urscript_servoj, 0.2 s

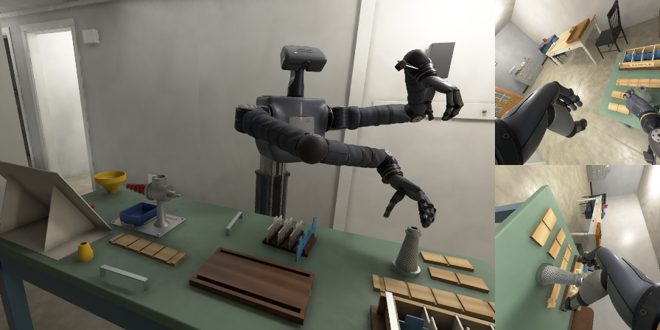R joints 79 -11 -100 80 -153 95 -132, 542 120 140, 38 -57 -73, 84 54 2, 90, tips 15 -7 124, 21 97 127, 4 101 125, -13 101 122, -27 97 106. L joints 101 61 -56 117 78 -104 52, 476 280 449, 8 3 -100, -100 -6 -8, 26, tips 15 -26 124, 21 -68 126, 4 -67 125, -12 -68 121, -28 -70 109. Torso joints 708. Base. Camera 1016 -623 487, -89 38 -25, 38 92 3
servoj([1.3753, -0.1968, -1.7385, 1.3974, -2.6717, 1.6513, -2.3004]) # right
rq_move(15) # right
set_thumb([0.015, -0.007, 0.124]) # right
set_index([0.021, 0.097, 0.127]) # right
set_middle([0.004, 0.101, 0.125]) # right
set_ring([-0.013, 0.101, 0.122]) # right
set_little([-0.027, 0.097, 0.106]) # right
servoj([1.7588, 1.0703, -0.9850, 2.0425, 1.3563, -1.8141, 0.9012]) # left
rq_move(185) # left
set_thumb([0.015, -0.026, 0.124]) # left
set_index([0.021, -0.068, 0.126]) # left
set_middle([0.004, -0.067, 0.125]) # left
set_ring([-0.012, -0.068, 0.121]) # left
set_little([-0.028, -0.070, 0.109]) # left
set_torso([0.708])
set_base([0.000, 0.000, 0.0000])

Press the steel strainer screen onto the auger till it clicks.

servoj([1.3665, -0.2578, -1.7787, 1.2342, -2.6828, 1.6198, -2.3523]) # right
rq_move(12) # right
set_thumb([0.015, -0.008, 0.124]) # right
set_index([0.021, 0.100, 0.126]) # right
set_ring([-0.013, 0.102, 0.122]) # right
set_little([-0.028, 0.100, 0.104]) # right
servoj([1.7630, 1.0668, -0.9839, 2.0394, 1.3583, -1.8181, 0.9011]) # left
set_middle([0.004, -0.067, 0.126]) # left
set_torso([0.707])
set_base([0.000, 0.000, 0.0005])
